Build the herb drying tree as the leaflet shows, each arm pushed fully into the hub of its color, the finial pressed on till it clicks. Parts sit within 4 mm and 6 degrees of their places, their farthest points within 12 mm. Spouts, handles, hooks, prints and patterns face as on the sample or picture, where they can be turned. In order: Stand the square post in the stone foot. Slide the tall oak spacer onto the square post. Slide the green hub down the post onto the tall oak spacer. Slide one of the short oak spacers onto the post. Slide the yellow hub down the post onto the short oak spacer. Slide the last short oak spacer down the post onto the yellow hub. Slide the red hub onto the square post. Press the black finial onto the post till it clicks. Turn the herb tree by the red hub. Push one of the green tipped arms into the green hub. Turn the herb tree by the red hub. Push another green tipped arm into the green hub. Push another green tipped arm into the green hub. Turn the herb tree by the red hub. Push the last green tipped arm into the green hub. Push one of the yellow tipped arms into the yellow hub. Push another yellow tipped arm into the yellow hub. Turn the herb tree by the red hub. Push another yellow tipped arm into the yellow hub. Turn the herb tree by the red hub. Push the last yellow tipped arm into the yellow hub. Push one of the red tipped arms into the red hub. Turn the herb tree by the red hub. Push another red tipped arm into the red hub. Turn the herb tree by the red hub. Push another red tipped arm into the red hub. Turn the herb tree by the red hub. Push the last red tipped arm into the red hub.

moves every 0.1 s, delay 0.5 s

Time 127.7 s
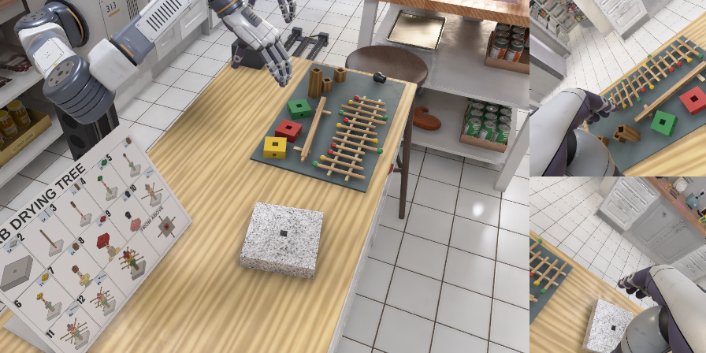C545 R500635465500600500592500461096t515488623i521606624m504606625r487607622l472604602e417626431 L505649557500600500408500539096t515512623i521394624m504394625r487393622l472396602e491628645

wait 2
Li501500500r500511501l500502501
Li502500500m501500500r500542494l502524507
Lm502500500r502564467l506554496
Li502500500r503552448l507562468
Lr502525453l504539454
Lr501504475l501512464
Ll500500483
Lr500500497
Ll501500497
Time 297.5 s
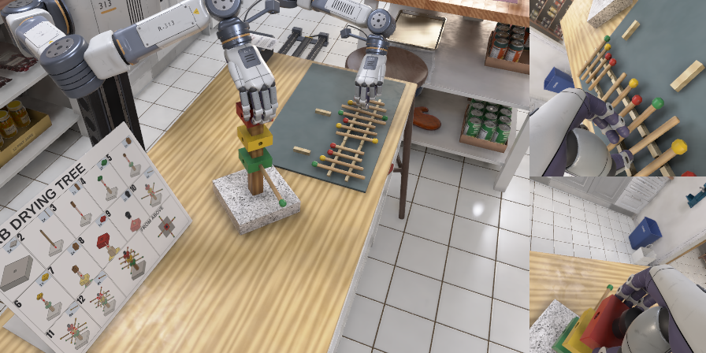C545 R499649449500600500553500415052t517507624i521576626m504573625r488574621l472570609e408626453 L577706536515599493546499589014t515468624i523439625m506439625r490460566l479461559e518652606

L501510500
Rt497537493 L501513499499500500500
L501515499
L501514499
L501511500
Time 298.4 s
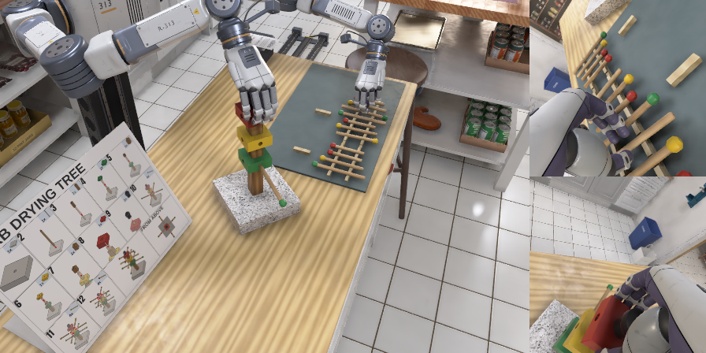C545 R499649449500600500553500415052t514507624i521575626m504573626r488574621l472569609e408626453 L577712536515599492546500589014t515468624i523439625m506439625r490460566l479461559e518655604

Lt500495500i500505500m500504500
hold
Rt501537493i499480495r501494499 Lt500495500i500505500m500504500
Lt500501500i500504500
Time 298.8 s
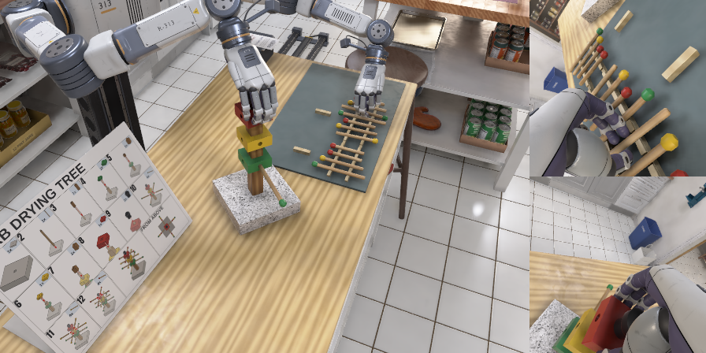C545 R498649449500600500553500415052t514507624i521575626m504573626r488575622l472569609e408626453 L577714536515598492546501589013t515468624i523439625m506439625r490460566l479461559e518656603

Lt501491497i499504498m500503498r500500499l500500499
Lt502481493i498508496m500507496r500500497l501500497
Lt503474489i498510495m499509495
Lt503476490i498511496r500500497
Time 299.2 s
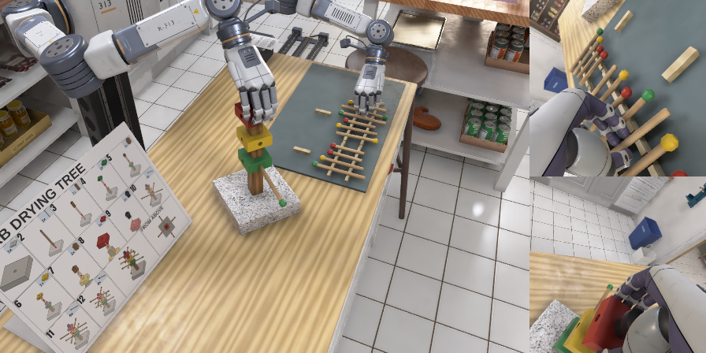C545 R499649449500600500553500415052t514507624i521575626m504573626r488575622l472569609e408626453 L577714535515598491546501589007t515465625i524442626m506443625r490460566l479461559e518656603

Lm499509496r500500497l501500497
Lt503478491
Li498512495r500500497
Lr500500497l500500498
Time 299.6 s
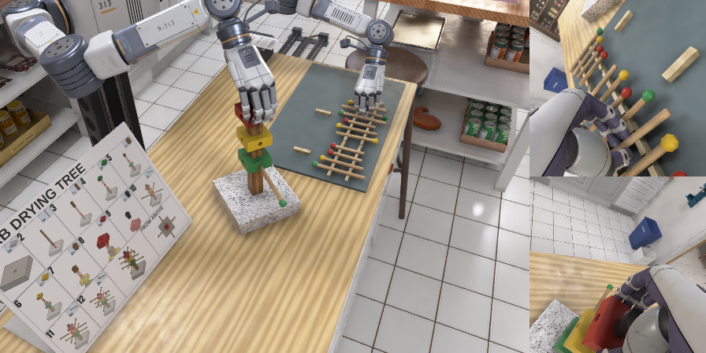C545 R499649449500600500553500415052t514507624i521575626m504573626r488575622l472569609e408626453 L577714535515598492546501589004t515463624i523444625m506444624r490460564l479461558e518656603

hold
hold
L500499500r500499498l500499499
L500496500
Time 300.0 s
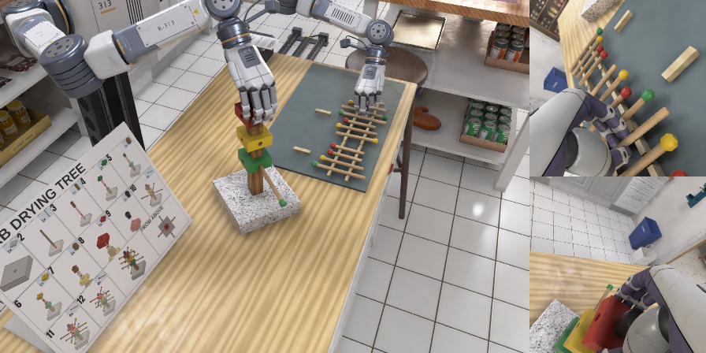C545 R499649449500600500553500415052t514507624i521575626m504573626r488575622l472569609e408626453 L577714536515599492546500589003t515462624i524444625m505444624r490460560l479461554e518656603

R500502500 L499490499500499500500
R500504500t502537493l500499500 L498484497r499499499l500499499
R500506500 L493479491498496499500
R500508500 L487479482497493499500e500491519
L479481471495489500500r500498499l500499499e499492522
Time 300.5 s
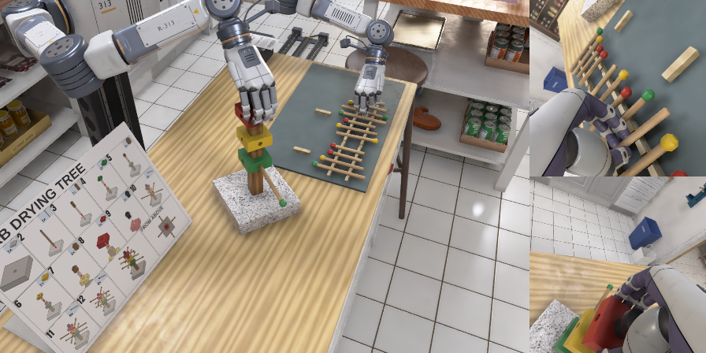C545 R499650449500600500553500415052t514507624i521575626m504573626r488575622l472569609e408626453 L577714536515599492546500589003t515462624i524444625m505444624r491460557l479460552e518655603

L473484462493486500500
L468485456492483500500
L467486454492482499500
L466486453492482499500
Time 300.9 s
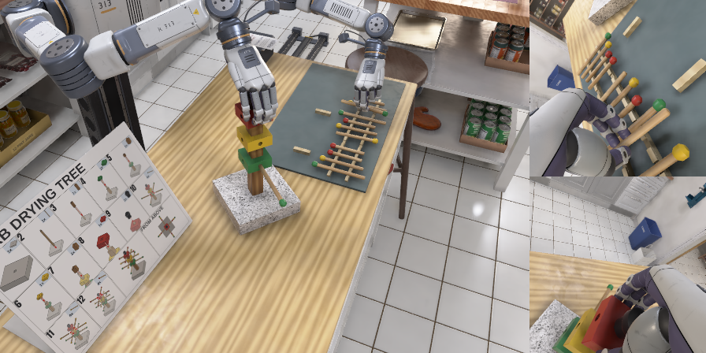C545 R499650449501600500553500415052t515507624i521575626m504573625r488575622l472569609e408627453 L575706532517598491541502591003t515462624i524444625m505444624r490459557l478459551e518653608

L466486453492482499500e502489495
L465486452492482500500e503487488
L466485452491481500500
L465486452491481499500
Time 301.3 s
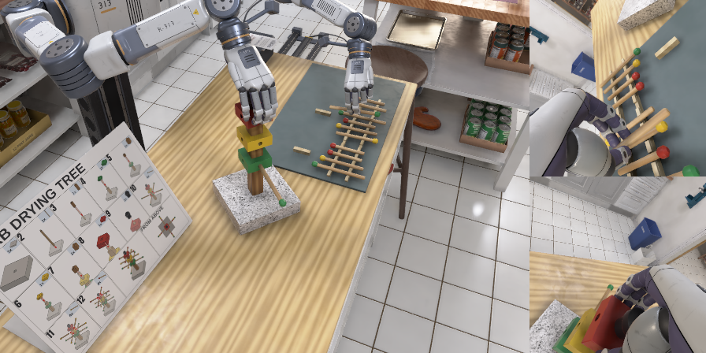C545 R499650449501600500553500415052t515507624i521575626m504573625r488574622l472569609e407627453 L564701519519597486524509597003t515462624i524444625m505444624r490457556l478458551e518651614

L466485452491481499500
L467486453492482499500
L468486453492482499500
Rr500495499l502501500 L467486453491482499500
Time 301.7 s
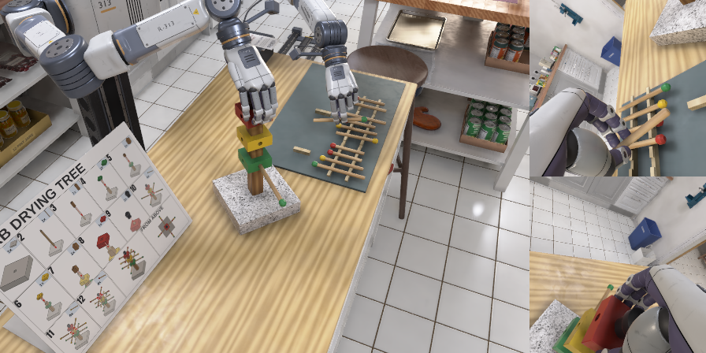C545 R499650449501600500553500415052t515507624i521575626m504573625r488574622l472569609e408627453 L549694498525595481497520598003t515462624i524444625m505444624r490457556l478458551e519647610

L468487456492482499500
L471489462493485499500e489507453
Rl501499500 L476492470495489499500
L484496481497493500500
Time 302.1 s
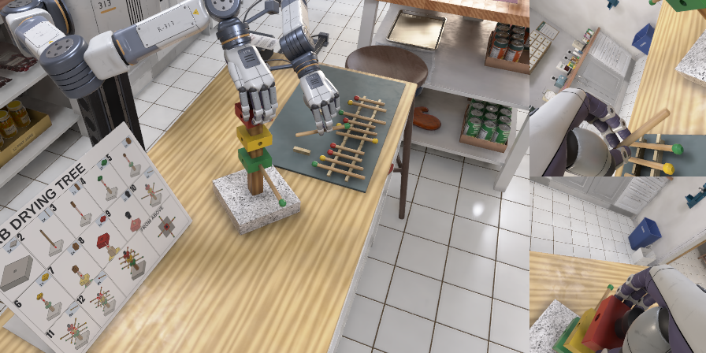C545 R499650450500600500553500415052t515507624i521575626m504573625r488574622l472569609e408627453 L535688480532592477474532591003t515462624i524444625m505444624r490457556l478458551e518651595

L490498489
L497500495500499500500
hold
hold
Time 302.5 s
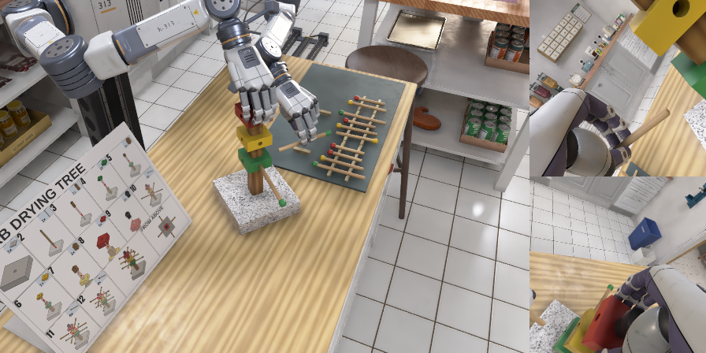C545 R498650449500600500553500415052t515507624i521575626m504573625r488574621l472569609e408627453 L524683465538589476457540581003t515462624i524444625m505444624r490457556l478458551e514654578

hold
hold
hold
L502502499
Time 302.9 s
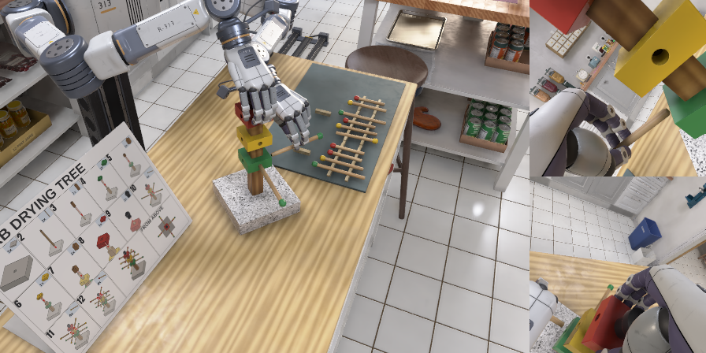C545 R499650449500600500553500415052t515507624i521575626m504573625r488574621l472569609e408627453 L521683462538589476454541579003t515462624i524444625m505444624r490457556l478458551e513655574

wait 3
L500501499500502500500i497513495
L499500499500504501500
L499500500500505501500
L500500500500505501500
L500501499500504501500
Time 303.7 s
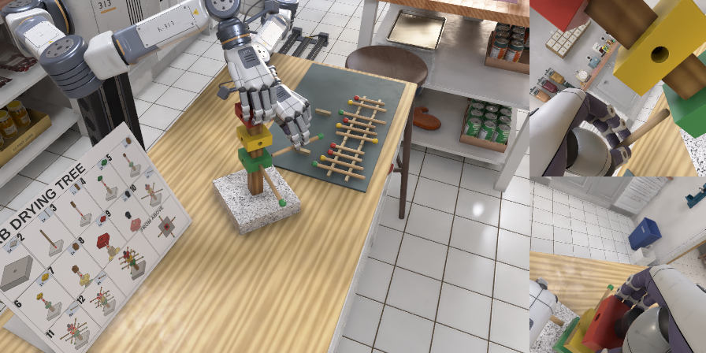C545 R499650449500600500553500415052t515507624i521575626m504573625r488574621l472569609e408627453 L521683462538589476454541579003t515462624i524444625m505444624r490457556l478458551e513655574

hold
hold
hold
L500500499
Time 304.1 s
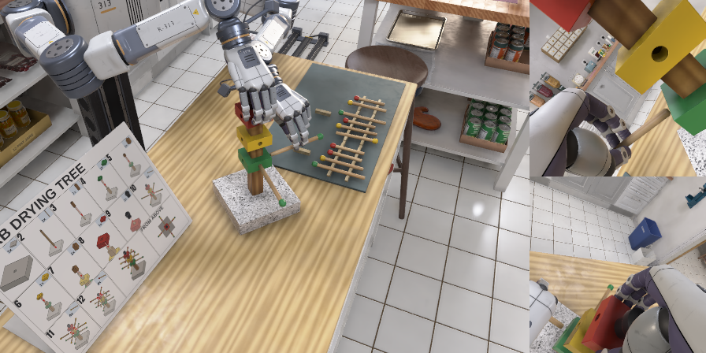C545 R499650449500600500553500415052t515507624i521575626m504573625r488574621l472569609e408627453 L521683462536589474459541581003t515462624i524444625m505444624r490457556l478458551e513655576

L498500499
Rm499491498l502500500 L496500498499501501500
L496501497
L496501497
L496501496
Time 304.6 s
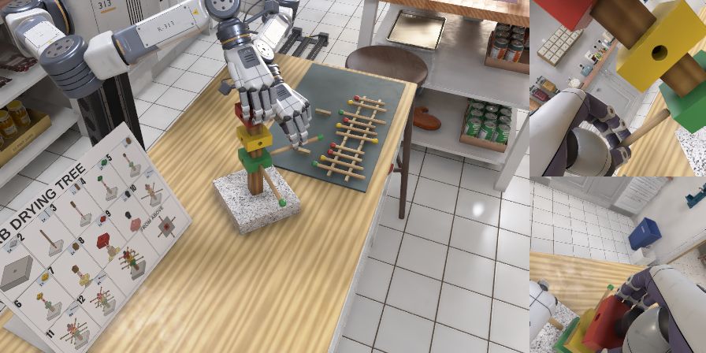C545 R499650449500600500553500415052t515507624i521575626m504573625r488574621l472569609e407627453 L520683462535590473460541582003t515462624i524444625m505444624r490457556l478458551e514655576

L496501496
L495501496
L494501496
L494501495
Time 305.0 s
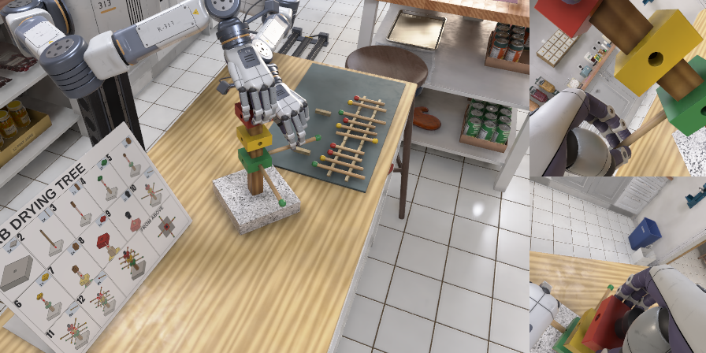C545 R499650449501600500553500415052t515507624i521575626m503573625r488574621l472569609e408627453 L519682461534590472460541582003t515462624i524444625m505444624r490457556l478458551e513655576

L493501494
L493501495
L492501495
L491501495
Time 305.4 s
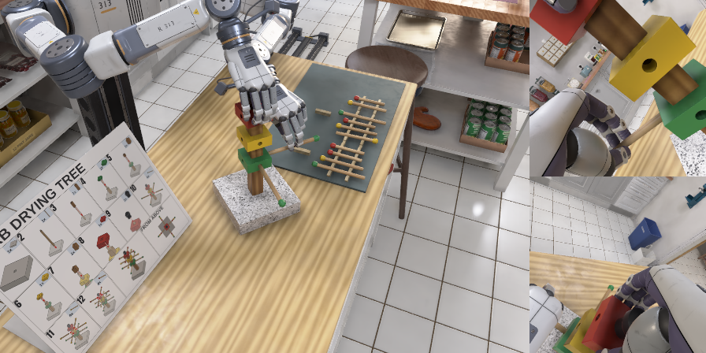C545 R499650449500600500552500415052t514507624i520575626m503573625r488574621l472569609e407627453 L517682461534590472460541582003t514462624i524444625m505444624r490457556l478458551e513655575

L490501494
L489501494
L489501494
L490500494
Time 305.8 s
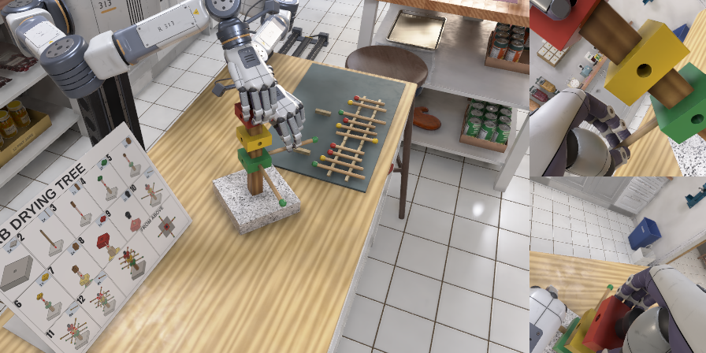C545 R499650449500600500552500415052t514507624i520575625m503573625r488574621l472569609e407627453 L516683460535590472460541582003t513462624i523444625m505444624r490457556l478458551e512656573

L491500495
hold
Lt507478491i497513494m500510495
R500501498500500500500 L500501499500500500500
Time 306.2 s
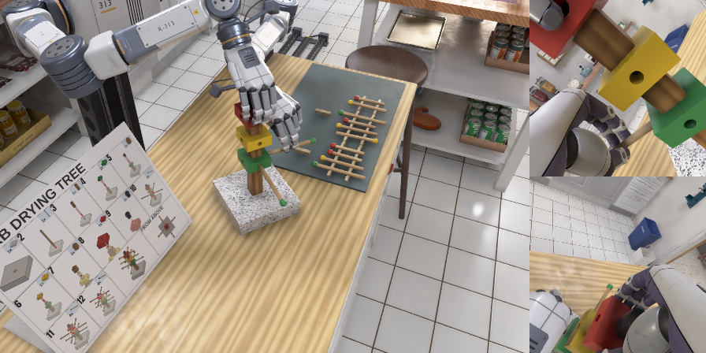C545 R498650449500600500552500415052t514507624i520575625m503573625r488575621l472569609e407627453 L514683459535590472460541582003t513462624i523444625m505444625r490457556l478458551e512656572

hold
hold
hold
hold
hold
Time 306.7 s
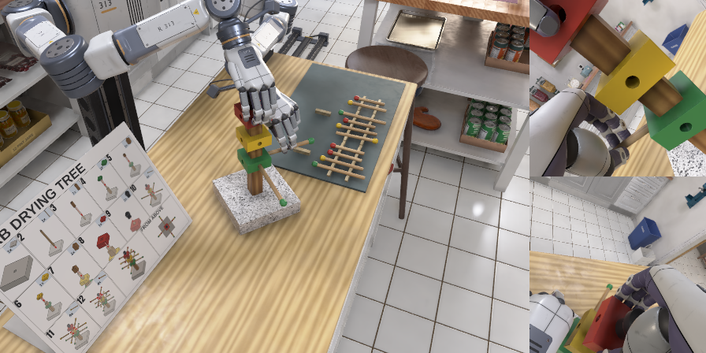C545 R498650449500600500552500415052t513506624i520575625m503573625r488575621l471569609e407627453 L514682458535589472460541582003t512462624i523444625m505444624r490457556l478458551e512656571

hold
L499500499500501500500
hold
L498499500500500500500
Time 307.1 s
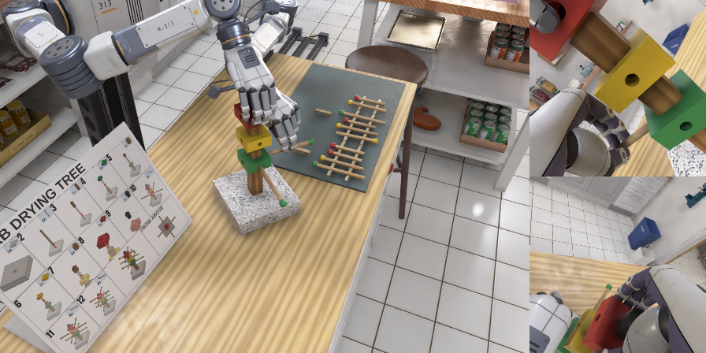C545 R498650449500600500552500415053t514507624i520575625m503573626r488575621l472569609e407627453 L514683458535589472459541582003t513463624i522445625m506445624r490457556l478458551e512656572

L498499500501499500500t506483494i499509496m500507497
L498499500501498499500t502494498i500503499m500502499
Lt500501500i500499500m500499500
Lt500503500i499497500m500497500
Rt502529497i501485497m500493499r500497500 L499499500t500505500i500495500m500495500
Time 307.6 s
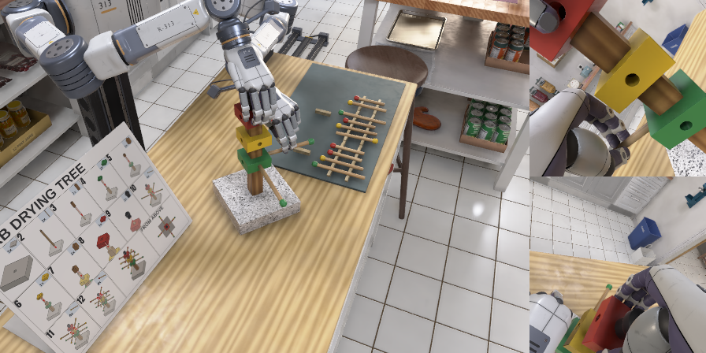C545 R498650449500600500552500415053t514507624i520575625m503573626r488575621l472569609e407627453 L514683458535589472460541582003t513463624i522445625m506445624r490457556l478458551e512656572

Rt501510500i500495500m500498500r500499500l501500500 L501497502t501506500i500493500m500493500r500500503l500502504
Rt500499500i500501500m500501500r500501500l500501500 L503493504i501495500m500495501r500501504l500501503
Rt499497500i499503500m500503500r500503500l500504500 L505488508t502502500r500502507l501502506
R500501500t499495500i500505500m500505500r500505500l499506500 L506484511i501499500r500501504
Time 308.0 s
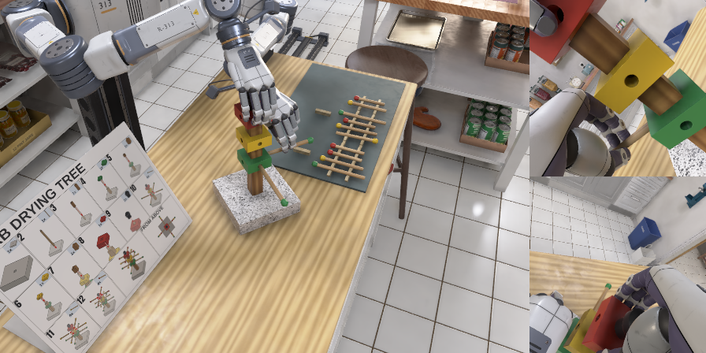C545 R498650449500600500552500415053t514507624i520575625m503573626r488575621l472569609e407627453 L514682459536589474459541581006t513465624i522443625m506443624r490457556l478458551e512656571

R500498500t500490499i500516499m500517499r500516500l499524499 L510484515501502500500r500499504l500500503
R500494500t501494500i500514500m500517499l500523498 L514488518503506499500t500498500i501502500m500502500r500501504l500500503
R500489500500498500500t501501500i500509499m501512499l501515498 L520495521505510499500t500495499i500501500m500502499r500501503
R500486501500495500500t501505501m501503500l502504499 L525502523507513498500t500498500i500502500m500502500
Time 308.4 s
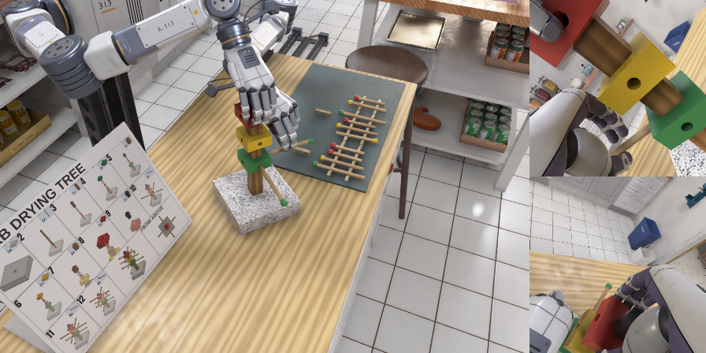C545 R498650449500600500552500415056t515505624i521577626m503574626r487576622l471569609e407627453 L514680460536589474459541582018t514470624i523437625m506437625r490458559l478460554e512655572

R500486500500489500500t500505500l502500500 L529508524509516498500t501494499i500502500m500503499l501500500e509487534
R500488500500482500500 L530512525510518498500t500502500i500499500m500499500l501500500e507487531
R499493500500474500500 L531513523510518499500t501495499i500503499m500502499r500500499e505489528
R499497500501469500500 L529515520509518498500t500503501i500499500m500499501r500500501e503492521
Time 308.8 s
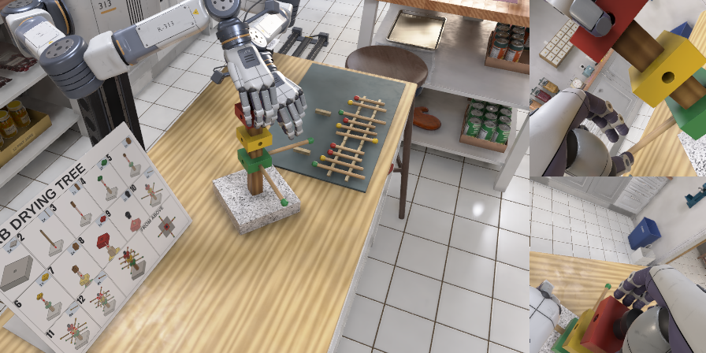C545 R498649449500600500553500415080t514496624i520591626m503590625r487590622l470592608e407626453 L518675466536590474463539584017t515469624i524437625m506437625r490459565l478460558e516651580

R498500500501466500500 L527518513509518498500t500496500i500502500m500502500r500500499
R499501500500464500500 L525522505509518498500t500493498i499504499m500504499r500500497l500500497
R499501500500464499500 L522528495510519498500t500502500i500500501m500499500r500500501l500500501
R499501500500464499500 L519532488510519498500t500505501r500500501
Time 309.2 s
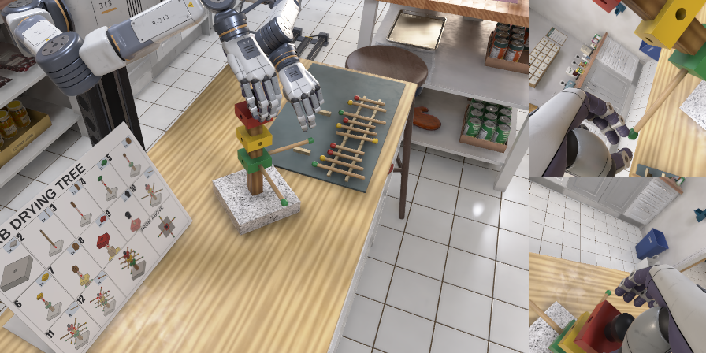C545 R498643449500600500567500426074t515502624i520591625m504591625r487592622l472593608e404625451 L529678475533592478484529594012t515466623i524438625m506439625r490460566l479461559e518647593

R499501500500465500500 L517534485510518498500l500500502
R499501500500465500500 L516533484509517498500
R499502501500470500500 L514531487507514498500
R498504502500475500500 L511527490505511498500
